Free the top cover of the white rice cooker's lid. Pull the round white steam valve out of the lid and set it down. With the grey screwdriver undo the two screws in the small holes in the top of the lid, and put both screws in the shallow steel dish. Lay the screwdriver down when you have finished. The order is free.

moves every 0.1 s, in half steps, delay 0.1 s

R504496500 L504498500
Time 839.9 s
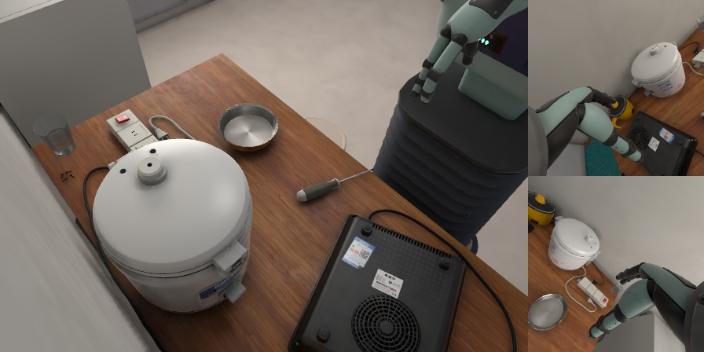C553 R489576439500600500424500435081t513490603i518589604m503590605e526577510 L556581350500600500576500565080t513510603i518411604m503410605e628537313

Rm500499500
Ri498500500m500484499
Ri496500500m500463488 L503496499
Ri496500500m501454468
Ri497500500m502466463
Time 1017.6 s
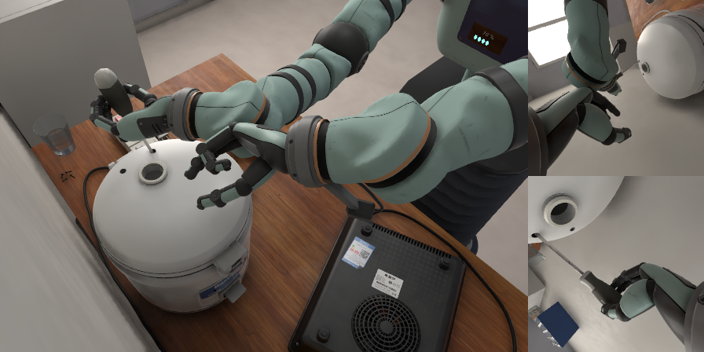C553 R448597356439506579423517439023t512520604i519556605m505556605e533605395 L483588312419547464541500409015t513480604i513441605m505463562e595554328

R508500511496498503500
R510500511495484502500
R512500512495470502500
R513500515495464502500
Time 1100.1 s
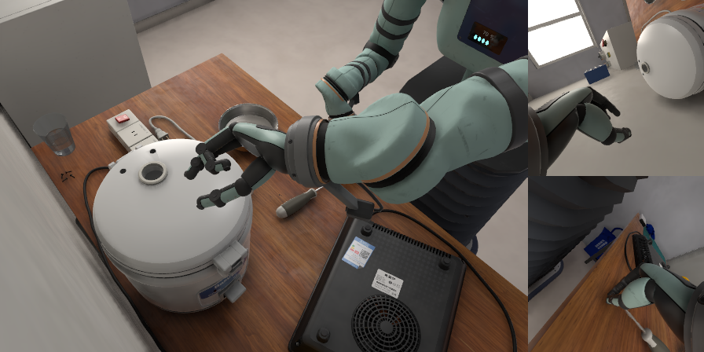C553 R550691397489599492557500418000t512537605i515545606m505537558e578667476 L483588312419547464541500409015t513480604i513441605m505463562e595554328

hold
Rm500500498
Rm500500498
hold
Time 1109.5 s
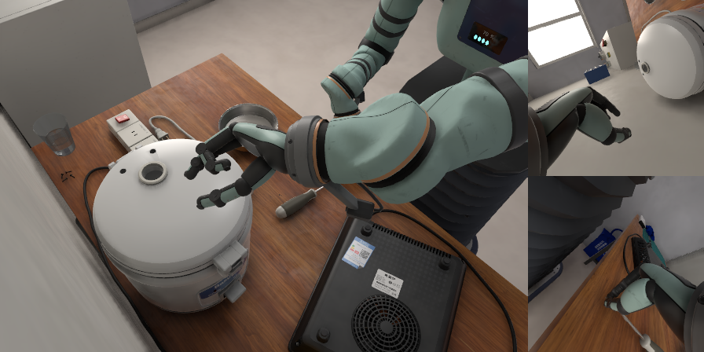C553 R553689397489599492557500418000t513530604i514541605m505536557e575666478 L483588312419547464541500409015t513480604i513441605m505463562e595554328

R515476510
R512474508
R507480503t502506499i500500499
R504488502
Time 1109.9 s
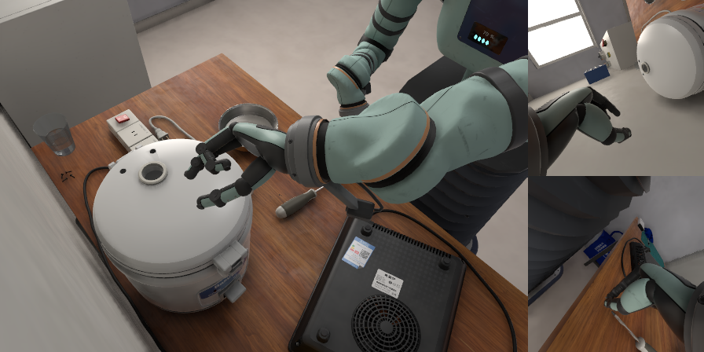C553 R556684398488599492557500418000t513530604i514541605m505536557e575665481 L483588312419547464541500409015t513480604i513441605m505463562e595554328

hold
hold
hold
R488490506e490500497
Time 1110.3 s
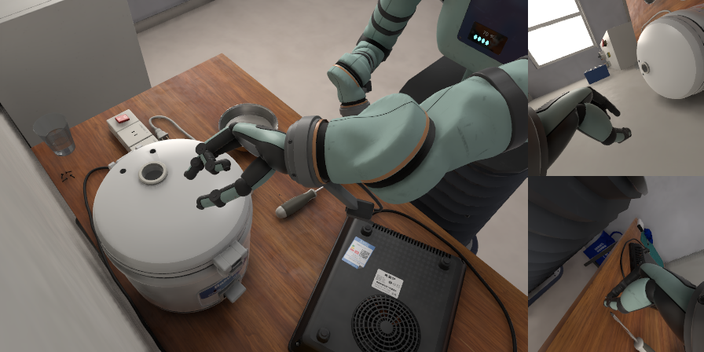C553 R556684399489599492557500418000t513531605i514542605m505536557e574665481 L483588312419547464541500409015t513480604i513441605m505463562e595554328

R473482514e476496504
R459476520e459492511
R449472522e448488515
R446474525e447484517
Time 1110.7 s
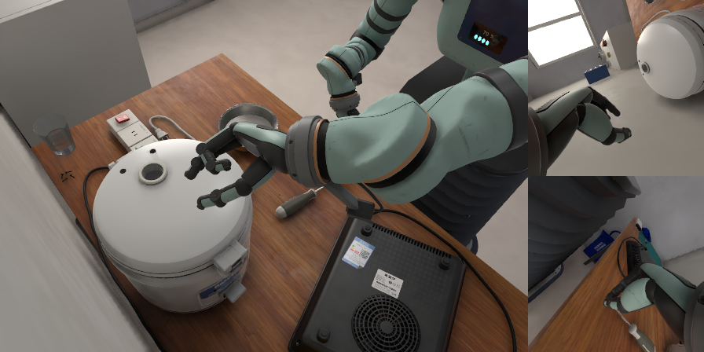C553 R549680402489599492557500418000t514531605i514542605m505536557e569664482 L483588312419547464541500409015t513480604i513441605m505463562e595554328

R443480526e454482518
R442488528e461484517
R442494528e469486514
R442498528e470486512
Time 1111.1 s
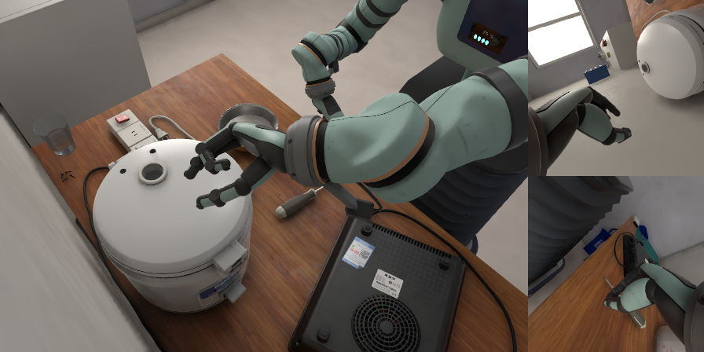C553 R536677408489599492557500418000t514531605i514542605m505536557e559660486 L483588312419547464541500409015t513480604i513441605m505463562e595554328

R442498528e472484511
R440498529e471486508
R440498529t500506498e472486507
R442498528e471486504
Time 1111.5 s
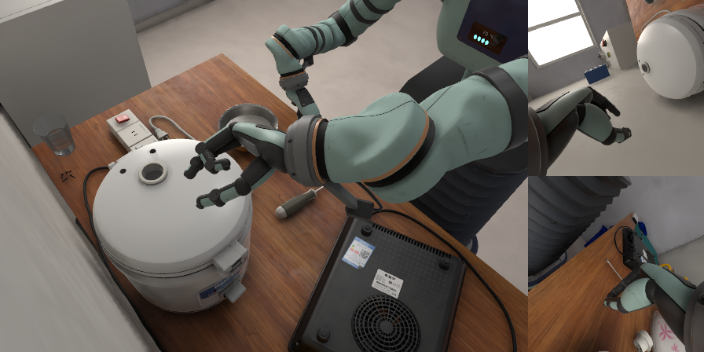C553 R522677414489599492557499418000t514531605i514542605m505536557e553657489 L483588312419547464541500409015t513480604i513441605m505463562e595554328

R442496528e472484502
R442496528e471484499
R442496528
R442498528
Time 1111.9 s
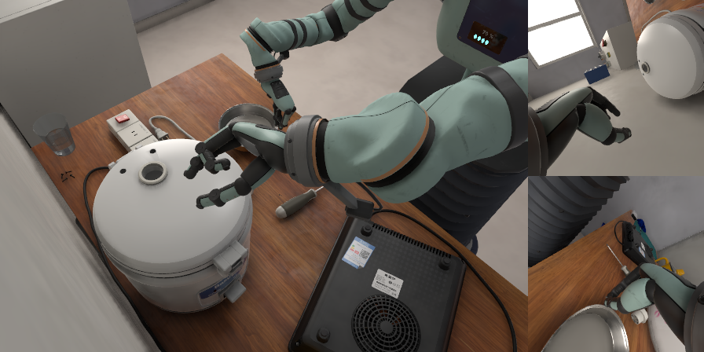C553 R508677420489599492557499418000t513531605i514542605m505536557e547653490 L483588312419547464541500409015t513480604i513441605m505463562e595554328

R440496527
R442496528
R445500527t501507497e473490487
R456516521t501508497i500498499
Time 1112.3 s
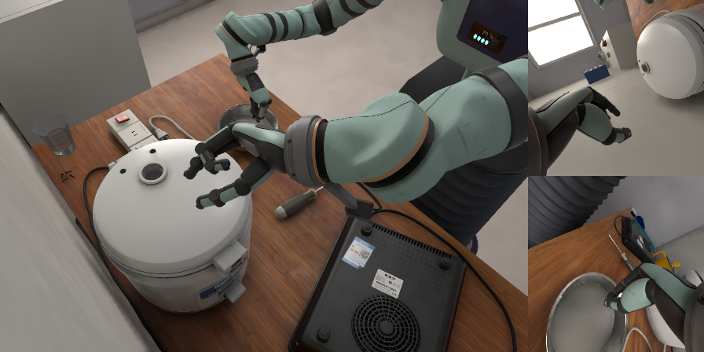C553 R494677426489599492557499418000t513531605i514542605m505536557e540649490 L483588312419547464541500409015t513480604i513441605m505463562e595554328

R469532514i500497498m500501499
R486536506t501509497i501496498m500501498
R497532501i501495498
R503524499t501508498i501496499m500500498
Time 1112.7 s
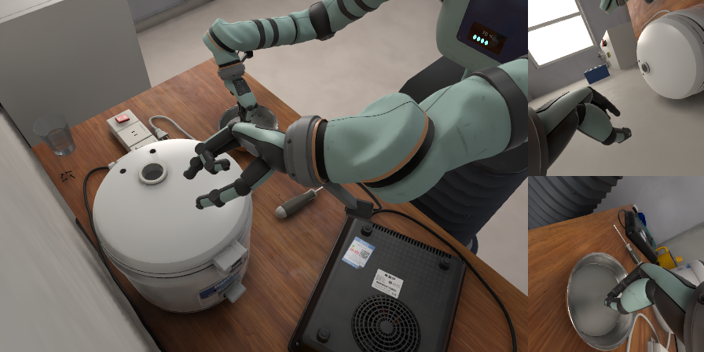C553 R488684429489599492557499418000t513532604i514542605m505537555e539650487 L483588312419547464541500409015t513480604i513441605m505463562e595554328

R504516500t501505499i500499500m500500499
R504508500m500500501
hold
Rm500500502
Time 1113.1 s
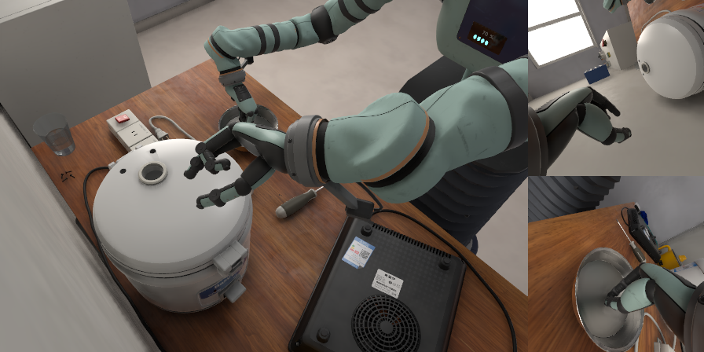C553 R488688429489599492557500418000t513532604i514544606m505537555e540652485 L483588312419547464541500409015t513480604i513441605m505463562e595554328

hold
Rt500503499
Rt500501500i500499500
R502498501t500499500i500501500m500500499
Rt500499500i500501500
Rt500498500i500502500
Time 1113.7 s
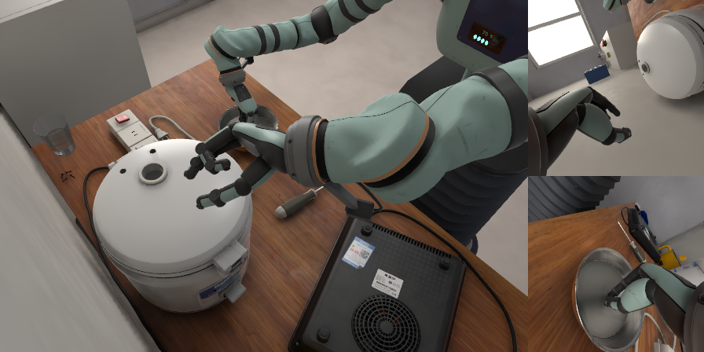C553 R488688429489599492557500418000t513532604i514544606m505537556e540652485 L483588312419547464541500409015t513480604i513441605m505463562e595554328

Rt500497500i499504500
Rt501493500i499510500m500500501
Rt500486500i498520499m500499504
R503498499t500487500i499521497m500500505
